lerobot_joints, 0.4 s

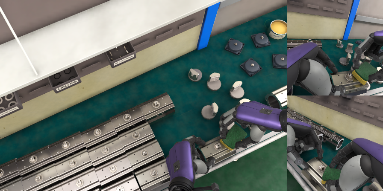R joints 95 79 -89 141 72 -49 61, 552 -266 136, -6 39 -92, 96 27 5, 43, tips 26 44 219, 42 112 220, 11 114 220, -17 71 113, -38 69 102. L joints 70 26 -77 132 30 -70 114, 560 -144 113, -7 -71 -70, -100 8 1, 33, tips 27 -41 218, 27 -121 220, 11 -77 116, -18 -73 103, -38 -71 94. Torso joints 394. Camera 420 196 1322, 38 -18 -91, -50 -87 -3
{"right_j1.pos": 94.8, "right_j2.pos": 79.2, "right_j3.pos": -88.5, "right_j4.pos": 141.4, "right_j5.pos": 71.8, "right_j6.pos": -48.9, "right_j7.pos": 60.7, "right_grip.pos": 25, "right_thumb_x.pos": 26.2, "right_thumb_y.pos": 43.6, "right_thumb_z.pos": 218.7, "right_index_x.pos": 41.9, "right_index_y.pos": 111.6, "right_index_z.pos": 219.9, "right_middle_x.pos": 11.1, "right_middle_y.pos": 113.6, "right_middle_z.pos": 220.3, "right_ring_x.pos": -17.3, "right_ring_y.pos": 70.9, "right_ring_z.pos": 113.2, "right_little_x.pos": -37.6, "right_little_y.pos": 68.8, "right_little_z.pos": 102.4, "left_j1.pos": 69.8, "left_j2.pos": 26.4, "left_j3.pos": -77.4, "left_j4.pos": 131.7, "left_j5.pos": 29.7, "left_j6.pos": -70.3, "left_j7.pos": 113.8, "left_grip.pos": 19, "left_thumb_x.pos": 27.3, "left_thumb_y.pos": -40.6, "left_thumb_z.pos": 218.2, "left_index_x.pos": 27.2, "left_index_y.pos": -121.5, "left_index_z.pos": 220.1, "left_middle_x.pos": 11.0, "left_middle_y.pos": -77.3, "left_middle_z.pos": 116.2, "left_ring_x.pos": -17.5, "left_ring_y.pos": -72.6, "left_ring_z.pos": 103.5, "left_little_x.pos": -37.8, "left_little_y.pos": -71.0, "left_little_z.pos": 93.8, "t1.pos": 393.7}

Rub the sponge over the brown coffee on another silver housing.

{"right_j1.pos": 94.6, "right_j2.pos": 77.8, "right_j3.pos": -88.3, "right_j4.pos": 139.7, "right_j5.pos": 72.5, "right_j6.pos": -49.0, "right_j7.pos": 59.9, "right_grip.pos": 17, "right_thumb_x.pos": 26.2, "right_thumb_y.pos": 50.5, "right_thumb_z.pos": 217.5, "right_index_x.pos": 41.3, "right_index_y.pos": 107.9, "right_index_z.pos": 219.1, "right_middle_x.pos": 10.9, "right_middle_y.pos": 109.8, "right_middle_z.pos": 219.2, "right_ring_x.pos": -17.3, "right_ring_y.pos": 70.9, "right_ring_z.pos": 113.2, "right_little_x.pos": -36.5, "right_little_y.pos": 69.0, "right_little_z.pos": 101.7, "left_j1.pos": 69.8, "left_j2.pos": 26.2, "left_j3.pos": -77.6, "left_j4.pos": 131.4, "left_j5.pos": 30.3, "left_j6.pos": -70.5, "left_j7.pos": 113.8, "left_grip.pos": 10, "left_thumb_x.pos": 26.4, "left_thumb_y.pos": -47.6, "left_thumb_z.pos": 217.1, "left_index_x.pos": 27.1, "left_index_y.pos": -112.6, "left_index_z.pos": 218.5, "left_middle_x.pos": 11.0, "left_middle_y.pos": -77.3, "left_middle_z.pos": 116.1, "left_ring_x.pos": -17.8, "left_ring_y.pos": -73.1, "left_ring_z.pos": 103.0, "left_little_x.pos": -36.8, "left_little_y.pos": -70.4, "left_little_z.pos": 93.9, "t1.pos": 393.3}
